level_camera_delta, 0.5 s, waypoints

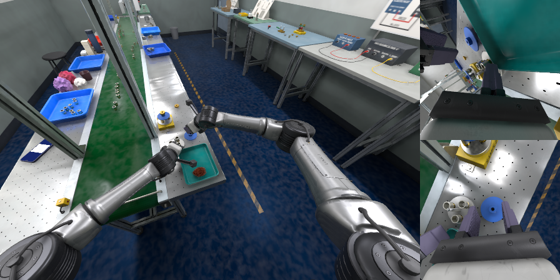R -98 509 512, -53 74 42, 62 0 79, 45. L -154 542 393, 9 62 78, -48 71 -51, 0. Base. Head -38 50. Camera 591, 0 77 64, 100 0 0

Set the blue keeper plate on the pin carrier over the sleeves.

R487549511500500501493 L499500500500500500501 B500500500 E500500
